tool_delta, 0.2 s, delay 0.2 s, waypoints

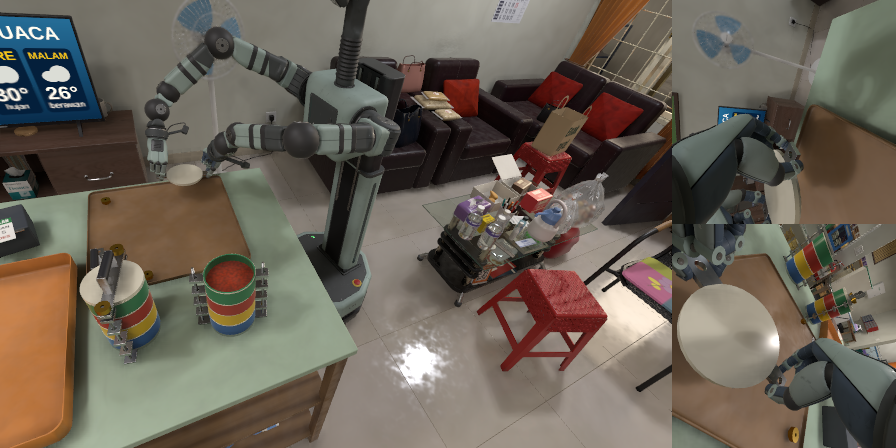R -468 717 927, -17 98 -5, 33 1 -94, 9, tips 13 25 104, 13 54 105, 6 38 53, -8 35 48. L -332 717 973, -38 91 -13, 33 1 -94, 8, tips 13 -24 104, 13 -54 105, 6 -37 54, -9 -35 49. Base. Camera 810, 10 67 73, 99 -15 0

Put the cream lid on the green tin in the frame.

R487512463502500512491t501512497i502489496m500500500r500499500 L478527467506500512492t501490497i502510497m500499498r500499498 B500500500
